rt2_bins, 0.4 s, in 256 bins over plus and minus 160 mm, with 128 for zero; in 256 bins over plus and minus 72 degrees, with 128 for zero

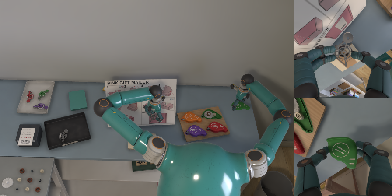R 603 -240 82, 1 -2 -100, 84 -54 2, 66, tips 0 -43 146, 12 39 147, -12 43 147. L 396 269 124, 0 -1 -100, -63 -78 1, 35, tips 0 27 129, 12 -25 130, -12 -25 130. Base. Camera -659 213 1652, 61 6 -79, 14 -99 3

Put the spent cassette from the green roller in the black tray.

0 128 128 128 128 128 128 152 128 128 128 128 128 128 128 128 128 107 212 127 128 128 145 214 128 128 128 128 128 128 128 128 128 128 128 128
